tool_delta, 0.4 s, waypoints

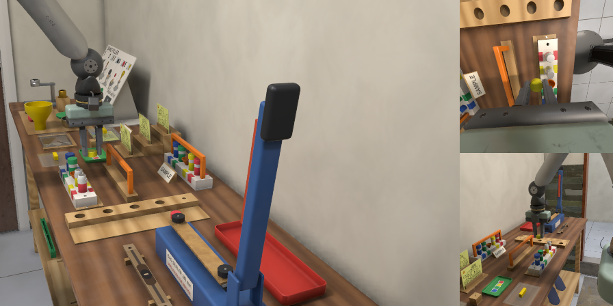R -338 417 1171, 0 100 0, -89 0 -46, 24. Base. Camera 537, 2 33 94, 100 -5 0

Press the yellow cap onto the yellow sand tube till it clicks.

R505538522500500500476 B499500500
